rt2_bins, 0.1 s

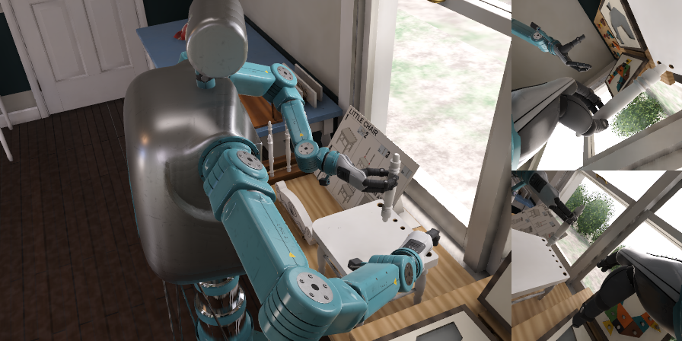R 416 -300 363, 34 25 -91, 73 54 42, 96, tips 15 -12 123, 21 106 124, 4 106 125. L 475 -44 396, 99 -15 -8, 14 99 -9, 18, tips 15 -29 124, 24 -62 125, 6 -62 125. Base. Camera -70 -994 1216, 16 79 -59, 97 -25 -7

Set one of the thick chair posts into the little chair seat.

0 128 128 128 128 128 128 0 128 128 128 128 128 128 128 128 128 133 111 127 131 125 125 247 128 128 128 128 128 128 128 128 128 128 128 128
